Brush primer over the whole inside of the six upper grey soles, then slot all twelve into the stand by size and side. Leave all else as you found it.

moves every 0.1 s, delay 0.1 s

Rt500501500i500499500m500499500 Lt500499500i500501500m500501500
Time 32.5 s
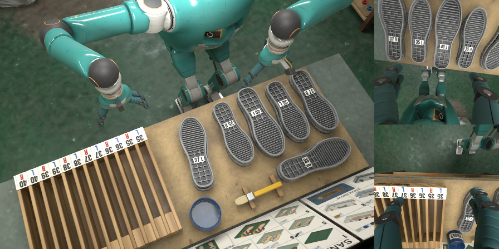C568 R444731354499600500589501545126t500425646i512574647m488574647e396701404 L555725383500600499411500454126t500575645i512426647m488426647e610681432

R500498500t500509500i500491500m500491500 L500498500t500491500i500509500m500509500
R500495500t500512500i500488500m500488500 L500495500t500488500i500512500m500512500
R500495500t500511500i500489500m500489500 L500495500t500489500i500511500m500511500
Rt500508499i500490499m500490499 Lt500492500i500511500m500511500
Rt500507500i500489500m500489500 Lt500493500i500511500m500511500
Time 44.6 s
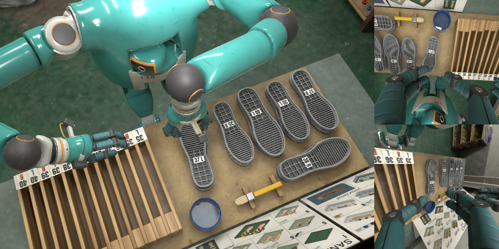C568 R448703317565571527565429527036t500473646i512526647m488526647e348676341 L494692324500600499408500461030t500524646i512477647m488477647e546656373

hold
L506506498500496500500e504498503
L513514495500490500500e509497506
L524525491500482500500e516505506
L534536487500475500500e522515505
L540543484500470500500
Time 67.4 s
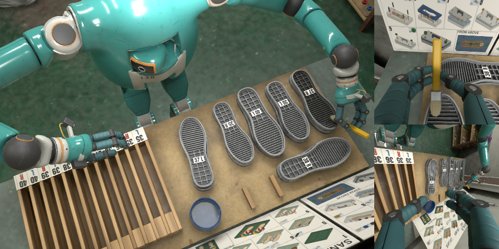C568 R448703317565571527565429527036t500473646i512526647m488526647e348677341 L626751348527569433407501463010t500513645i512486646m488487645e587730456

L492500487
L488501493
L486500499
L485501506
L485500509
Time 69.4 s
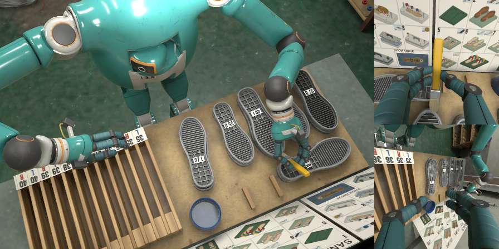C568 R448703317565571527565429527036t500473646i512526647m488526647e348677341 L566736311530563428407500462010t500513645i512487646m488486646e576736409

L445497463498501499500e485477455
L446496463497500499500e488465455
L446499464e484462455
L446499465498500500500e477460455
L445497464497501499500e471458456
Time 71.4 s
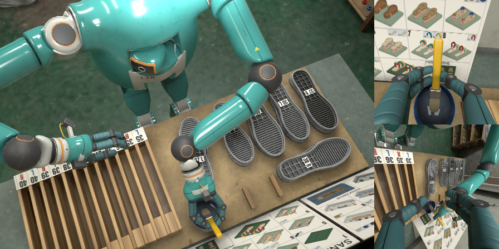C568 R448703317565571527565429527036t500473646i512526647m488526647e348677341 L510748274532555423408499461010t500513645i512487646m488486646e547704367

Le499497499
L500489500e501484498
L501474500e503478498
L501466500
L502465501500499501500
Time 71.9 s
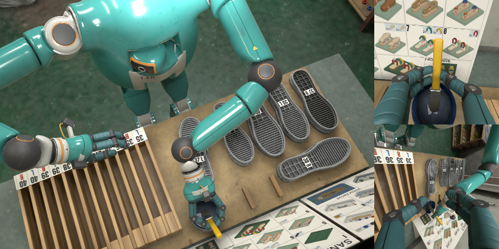C568 R448703317565571527565429527036t500473646i512526647m488526647e348677341 L510746274532555423408499461010t500513645i512487646m488486646e547699367

L511470506501495502500
L523479513503491503500
L537490521505485506500
L549498528506480508500
L555503531507477509500
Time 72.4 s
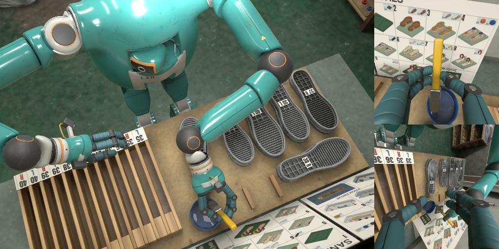C568 R448703317565571527565429527036t500473646i512526647m488526647e348677341 L520733280539559429414496449010t500513645i512487646m488486646e554691369

L556503532507477509500
L556504532507477508500
L557504532507476508500
L557504531506476507500
L557504531505476505500
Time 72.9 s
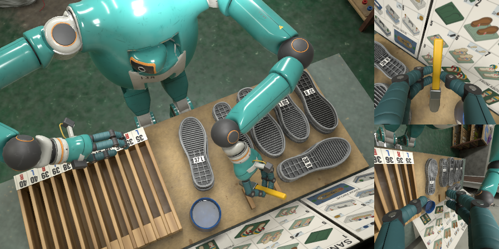C568 R448703317565571527565429527036t500473646i512526647m488526647e348677341 L554735299553575461448492415010t500513645i512487646m488486646e571691382

L557504531504476502500
L556504532504475498500
L556504532503475496500
L556505531502475495500
L557505531502475494500
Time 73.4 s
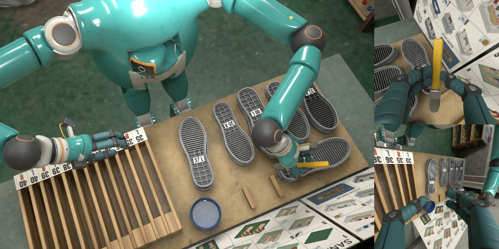C568 R448703317565571527565429527036t500473646i512526647m488526647e348677341 L582737316562577489487497401010t500513645i512487646m488486646e578691389

L556505531502476493500e506494509
L554505530502476494500e505493506
L551503527502478495500e503498504
L537505521502484496500
L524499513501490497500
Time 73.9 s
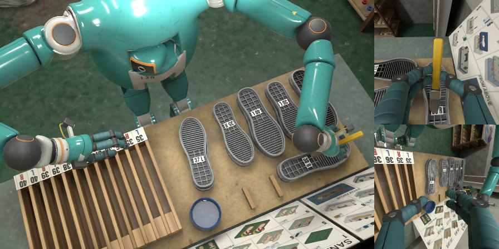C568 R448704317565571527565429527036t500473646i512526647m488526647e348677340 L612740333567571522531500405010t500513645i512487646m488486646e581691394

L511501506500495498500
hold
hold
hold
L495502493500502501500
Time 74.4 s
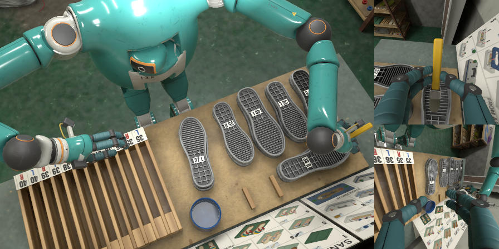C568 R448703317565571527565429527036t500473646i512526647m488526647e348677341 L618740337567568529541499409010t500513645i512487646m488486646e581691394

L490505488500503502500
L489511488t500477488i500517492m500518492
L492517493
L495521497
L501519500
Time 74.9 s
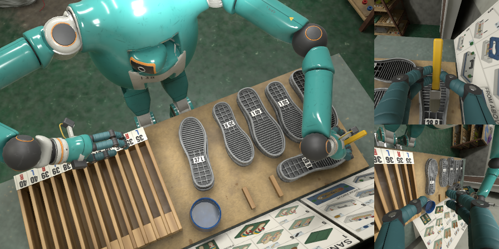C568 R448703317565571527565429527036t500473646i512526647m488526647e348677341 L614746332567569527538499408010t500513645i512486646m488486646e578695390

L515512505
L529505509
L538502509
L539501507
L537500509
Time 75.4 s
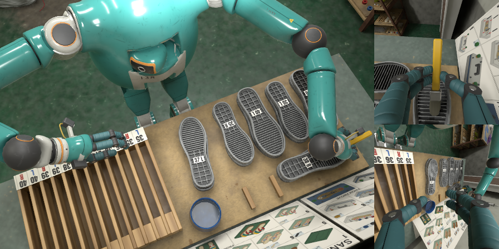C568 R448703317565571527565429527036t500473646i512526647m488526647e348677341 L627751335567570527538500408010t500513645i512486646m488487646e580696392

L533499512
L517492508
L496486500
L466485488
L440489479
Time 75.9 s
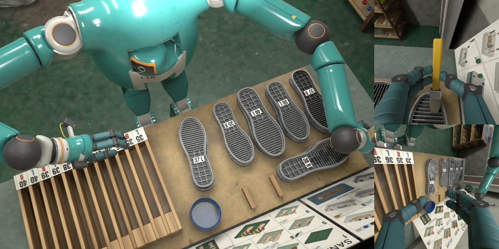C568 R448703317565571527565429527036t500473646i512526647m488526647e348677341 L636748339567569527538499408010t500513645i512486646m488486646e582695395

L424493474
L421497474e476498472
L428502477500500500500e472491470
L442506481e471487472
L465512488e479495481
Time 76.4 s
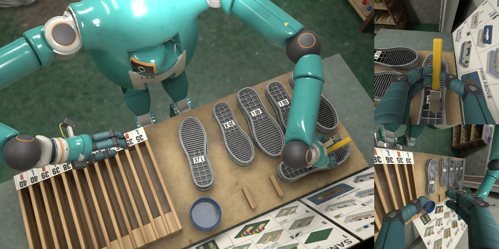C568 R448703317565571527565429527036t500473646i512526647m488526647e348677341 L599745326567569526538499407010t500513645i512486646m488486646e572692383

L485517494e489505490
L500512494
L507504491
L511500493
L517500500
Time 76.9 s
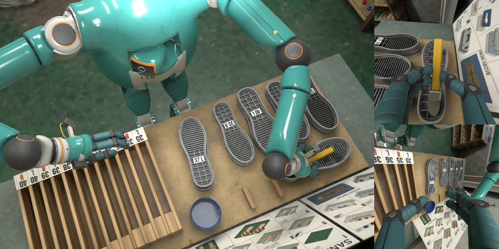C568 R448703317565571527565429527036t500473646i512526647m488526647e348677341 L591750320567570527538499407010t500513645i512486646m488486646e564692376

L525500507
L532501512
L535501515
L535500514
L536501512
